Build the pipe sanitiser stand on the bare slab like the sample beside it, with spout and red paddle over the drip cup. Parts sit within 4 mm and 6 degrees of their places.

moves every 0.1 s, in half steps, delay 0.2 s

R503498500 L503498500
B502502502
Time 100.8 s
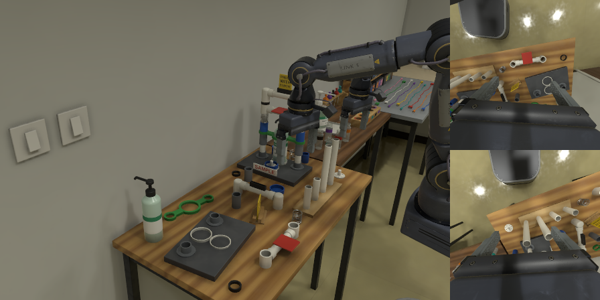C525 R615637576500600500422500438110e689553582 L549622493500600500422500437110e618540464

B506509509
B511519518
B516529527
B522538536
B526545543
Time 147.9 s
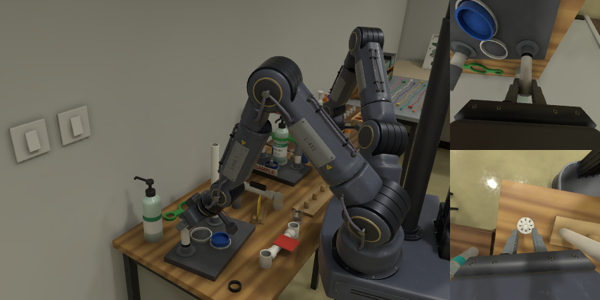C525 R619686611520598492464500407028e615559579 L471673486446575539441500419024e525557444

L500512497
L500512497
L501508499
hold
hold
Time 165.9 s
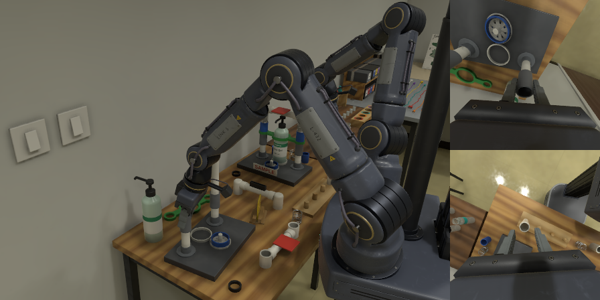C525 R603646589526597497489500401041e628539546 L473670484475596510464500407032e533554454

R517554498501500501500 L501514499
R511540498501500501471 L501508499
R507522496
R506510497
R503502497
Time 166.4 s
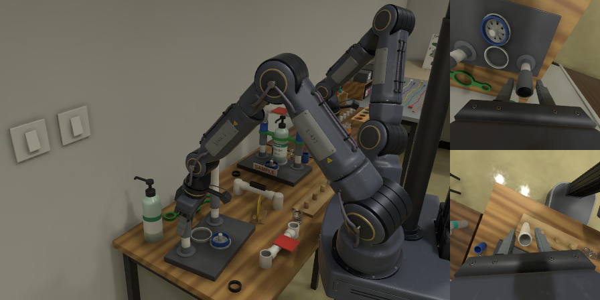C525 R606659589525597497489500401041e624541552 L473674484476597510463501407047e530556454

hold
hold
R501500499
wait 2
R501482499 L504482496
R501462499 L510466493500500500503
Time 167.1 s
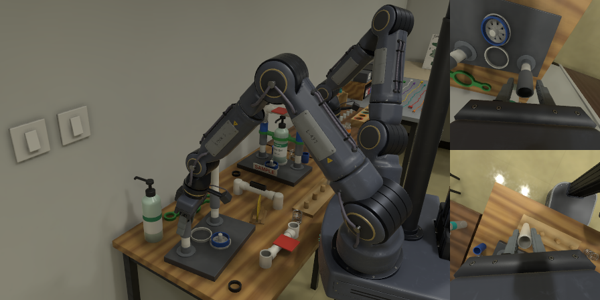C525 R607659589525597498489500401024e623541553 L473674484476597510463501407047e530557454

R500450497 L513452494
R496452496500502500500 L517454492499498499500
R468468488500512500500 L534468496496490493500
R436482480500522500500 L558488499494480484500e533488519
R403494466500532500500 L586504503493470471500e530494530
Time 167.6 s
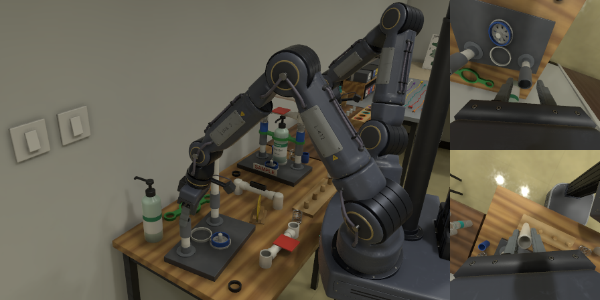C525 R606651588525597497488500401024e627539547 L475666483476597510463501407050e535552451

R383496457500538500500 L606512504492462461500e524500530
R374496446499540501500 L616516506494458457500e512502522
R374494441499540501500 L618516509495456456500e504504513
R377488435500538500500 L618514512498456456500
R383482430500534500500 L617514513502456458500
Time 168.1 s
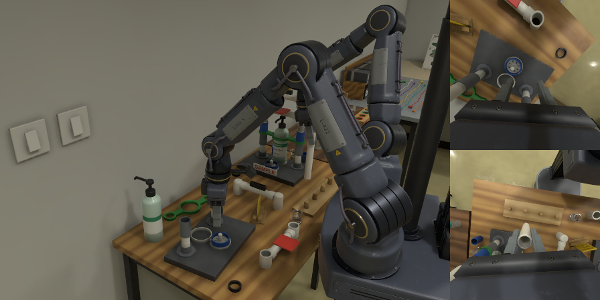C525 R578649579524597490459500409024e619542555 L500667485504600501494501400050e542550457

R385474420499530501500 L619512516507454456500
R394468415499526501500 L617510516511454458500
R400462410501522501500e450510502 L615510518515454457500
R407458406501518501500 L612510517518456460500
R413456403499516501500 L608508519519458464500
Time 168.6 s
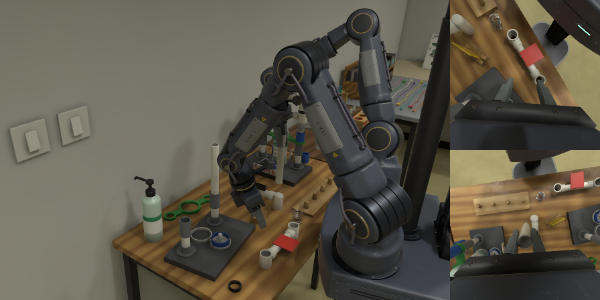C525 R549643560520597484436500423024e605545559 L530671489538591513534500406050e540550455

R414454398499516501500 L605506518519462470500
R415456399500518500500 L579504513514472480500
R416460398500518500500 L552504507509484489500
R415464399499520501500 L524502503506494495500
R412468399499522501500 L510500499
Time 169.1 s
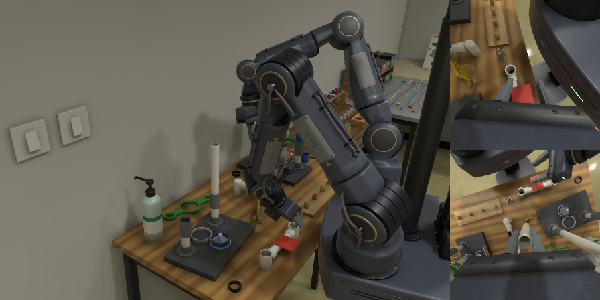C525 R526632535518597481425501434024e590547556 L554673493552576539561499421050e530553447

R409472399499526501500 L501498499500500500500
R406478399501528501500
R405484403501532501500
R403488404499534501500
R402494405499534501500e420554432
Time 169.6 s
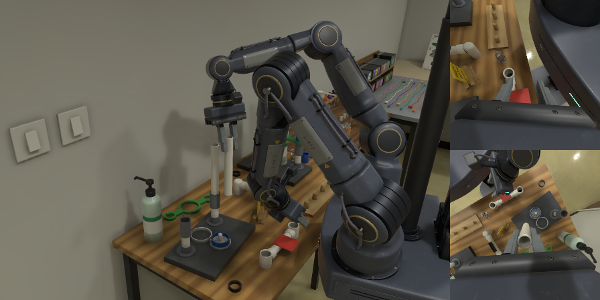C525 R502625509513597478413501452024e571552544 L556673494552575541562499422050e529554445

R403500410500534503500e422562428 L503500500
R414506422500532503500
R427510437500528503500
R455516465500518503500
R481518485
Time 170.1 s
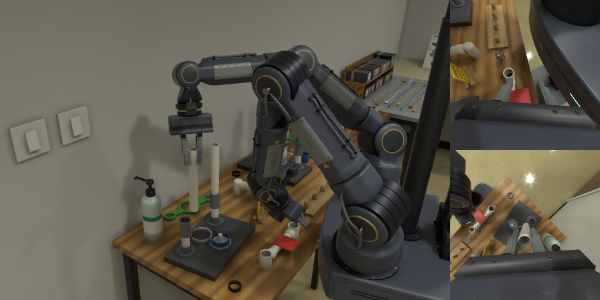C525 R478625486506597475402500479024e551566526 L556673494552575541562499422050e528555446

R496510498500502500500
R501504501
hold
hold
hold
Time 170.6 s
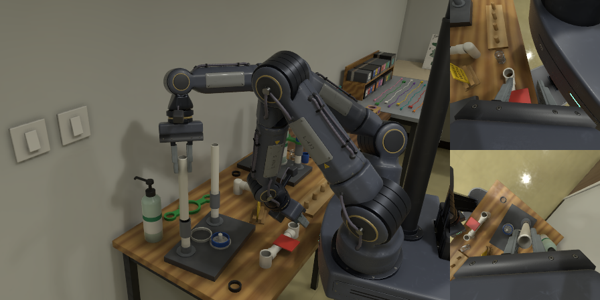C525 R474628482504597475401500485024e546572520 L556673494552575541562499422050e528555446

hold
R504498502
R505498503 L503500503
hold
hold
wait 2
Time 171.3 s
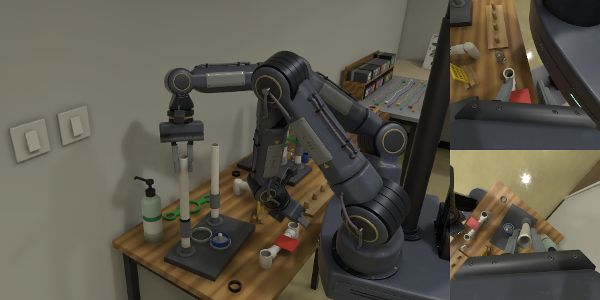C525 R474628483504597475401500485024e547572520 L556673494552575541562499422050e528555446

R503500500
R503502500
R503506500
R503510500
R503510500
R503510500
R503506500
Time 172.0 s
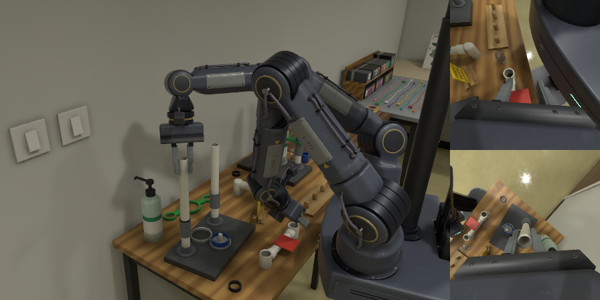C525 R474629483504597475401500485024e547572521 L556673494552575541562499422050e528555446

hold
hold
hold
R501506501
R501514501
R504520502
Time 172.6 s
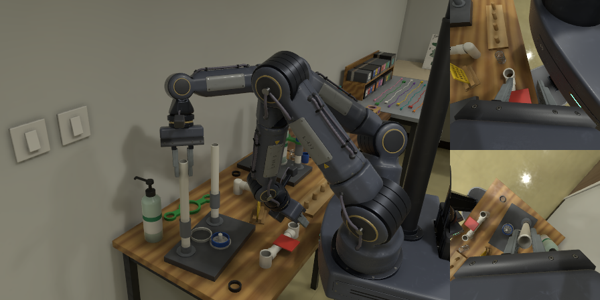C525 R474631483504597475401500485024e546572521 L556673494552575541562499422050e528555446

R504518502499500501515
R503512500
R501506501
R503504500
hold
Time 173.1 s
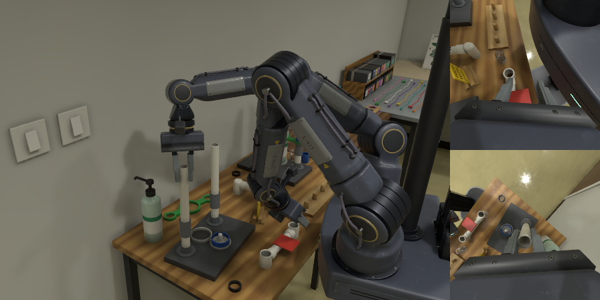C525 R474635483504596474401500485025e546572522 L556673494552575541562499422050e528555446

hold
hold
hold
R503494500
R501480504
R501462510
